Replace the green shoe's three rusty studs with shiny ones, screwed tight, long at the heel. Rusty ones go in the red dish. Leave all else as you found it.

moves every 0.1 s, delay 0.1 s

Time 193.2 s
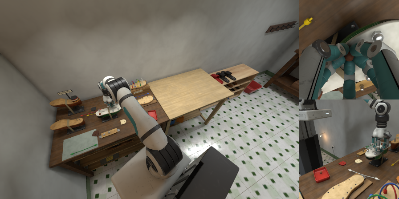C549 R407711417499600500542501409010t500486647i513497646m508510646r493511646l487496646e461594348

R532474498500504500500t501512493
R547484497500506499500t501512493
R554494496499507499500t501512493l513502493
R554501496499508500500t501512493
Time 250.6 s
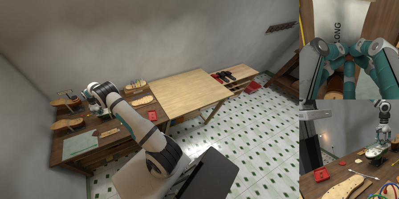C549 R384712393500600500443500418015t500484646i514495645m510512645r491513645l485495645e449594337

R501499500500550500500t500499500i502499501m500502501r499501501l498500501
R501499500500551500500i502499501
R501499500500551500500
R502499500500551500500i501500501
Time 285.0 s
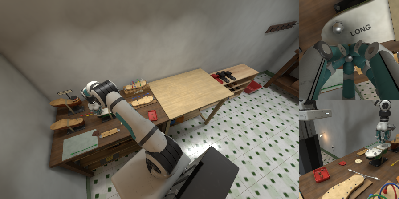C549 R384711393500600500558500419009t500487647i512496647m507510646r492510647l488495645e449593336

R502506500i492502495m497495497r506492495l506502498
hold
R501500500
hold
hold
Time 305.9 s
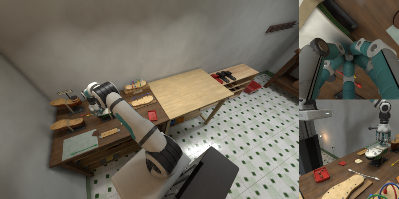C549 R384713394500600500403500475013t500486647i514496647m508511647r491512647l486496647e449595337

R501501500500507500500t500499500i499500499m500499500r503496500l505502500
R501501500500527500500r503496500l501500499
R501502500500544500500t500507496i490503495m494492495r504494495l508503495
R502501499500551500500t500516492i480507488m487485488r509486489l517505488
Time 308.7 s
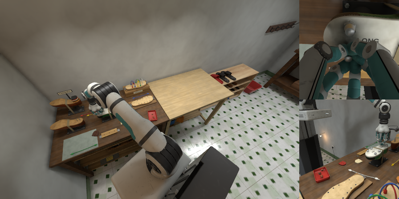C549 R384713394500600500588500453007t500488647i509492646m512501644r505510642l493509643e449595337

R500498500t500501499i498501499m499499499r500499499l501499499
R500497500t500499500i500500499m500501500r499500500l499500500
R500495500t500499500i502502500m499504501r495502502l496495502
R501491500t500496499i504502499m501507501r493505502l492494502
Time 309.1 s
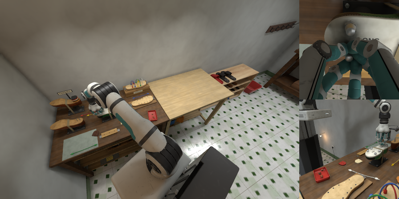C549 R384712394500600500588500453012t500486647i512491647m514504645r504513643l489508644e449594337

R502487500500498500500t500500499i501503500m498504501r492500502l497492502
R502482500500488500500t500497500i503502500m500505501r492501502l496490502
R502478499500475500500t500495500i506501500m499508500r490502501l495491501
R504475498500465500500t500491500i509499500m502511500r490506501l491493501
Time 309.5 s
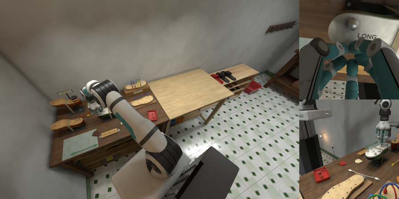C549 R384705393500600500596500471017t500482647i516494647m513511646r493515646l484497646e450589336

R507472497500460500500t500490500i511498500m504512500r490508501l489495500
R510471496500458500500t500489500i512497500m506511501r491510501l488495501
R513473495500457500500t500489500i512497500m507510500r492510500l488495500
R516475493499457500500t500489500i512496500m507510500r493510500l489496500
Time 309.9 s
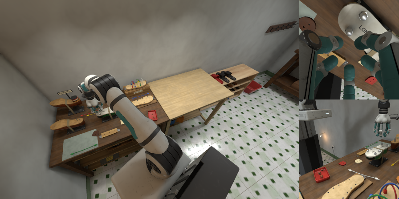C549 R388693392500600501594500533044t500469647i528491646m518524646r482524646l472491646e454579333

R519477492499458500500t500489500i511496500m507510500r493510500l489496500
R521480491500458500500t500489500i511496500m507510500r493510500l489496500
R523482489500458500500t500489500i511496500m507510500r493510500l488496500
R524484488500458499500t500491500i510497500m506508500r494508500l490497500
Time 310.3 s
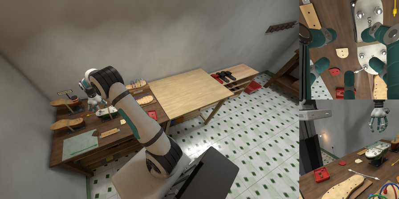C549 R396684388499600500555500584072t500455647i542486646m526535646r474536646l459486646e460567329

R525487488500458499500t500494500
R525489489500458500500
R524489489500458500500
R522490490500458500500
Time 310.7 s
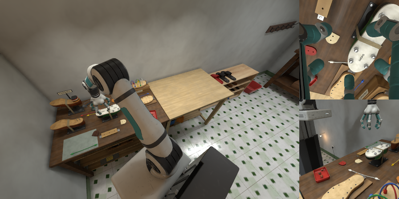C549 R406679382500600501493499600084t500450647i548484646m530540646r471541646l452485646e467558324

R520492491500458499500
R517494492499458499500
R514494493499458500500
R512495495500458500500
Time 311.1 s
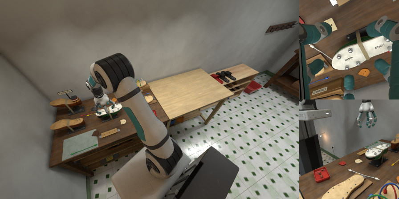C549 R413677379500600500434500575084t500450647i548484646m530540646r471541646l452485646e472553321

R510496496500460500500
R506498498500475500500
hold
hold
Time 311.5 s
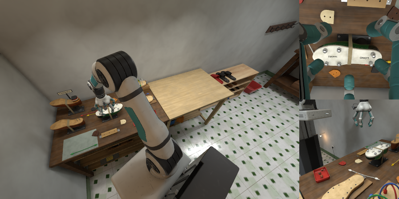C549 R416676378499600500411499545084t500450647i548484646m530540646r471541646l452485646e473552320

hold
hold
hold
hold
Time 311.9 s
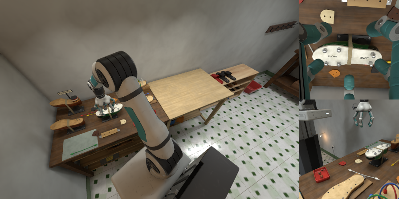C549 R416676378500600500411500545084t500450647i548484646m530540646r471541646l452485646e473552320

hold
hold
hold
hold
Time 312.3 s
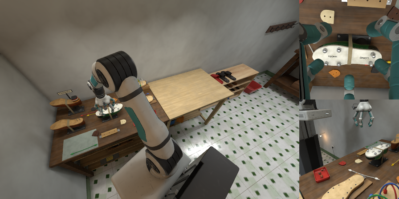C549 R416676378500600500411500545084t500450647i548484646m530540646r471541646l452485646e473552320

done
